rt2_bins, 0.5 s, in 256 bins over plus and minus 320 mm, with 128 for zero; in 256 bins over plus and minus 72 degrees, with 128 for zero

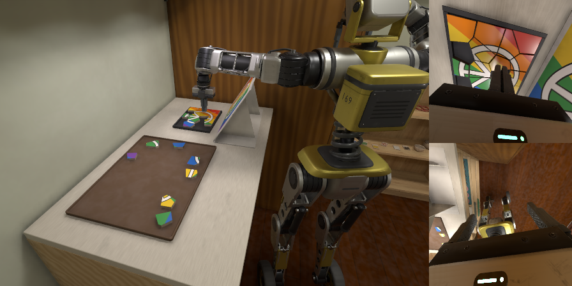R 321 -118 1258, 0 0 -100, 0 -100 0, 110. L 483 487 914, 0 0 -100, -35 -94 0, 3. Base. Camera -667 501 1441, 84 -5 -54, -6 -100 0

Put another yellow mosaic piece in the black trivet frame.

0 128 128 128 128 128 128 0 128 128 121 128 128 128 241 128 128 128
